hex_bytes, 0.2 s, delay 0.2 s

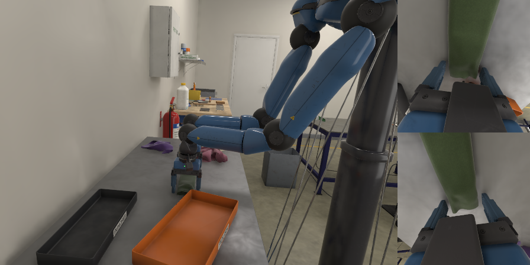R -20 453 1091, 0 100 -1, -100 0 8, 83. L -25 453 882, 0 100 0, 100 0 -8, 83. Base. Camera 469, 1 24 97, 100 -5 0

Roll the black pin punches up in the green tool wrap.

8087F880580080080039280080080080080080038C800800800
